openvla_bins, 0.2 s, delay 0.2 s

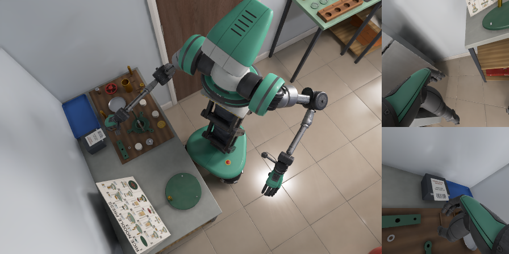R -475 11 1635, 4 38 93, -100 -5 7, 34, tips 15 22 124, 24 71 125, 6 71 125, -10 40 66, -21 39 60. L 429 314 1460, 6 38 92, 44 -84 31, 96, tips 15 12 123, 21 -106 124, 4 -106 125, -13 -107 122, -28 -104 102. Base. Camera 1609, -5 -39 -92

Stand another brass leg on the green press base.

128 128 128 128 128 128 91 128 128 128 128 128 128 128 128 128 128 128 128 128 128 128 128 128 128 128 128 128 255 128 128 128 128 128 128 128 128 128 128 128 128 128 128 128 119 114 124
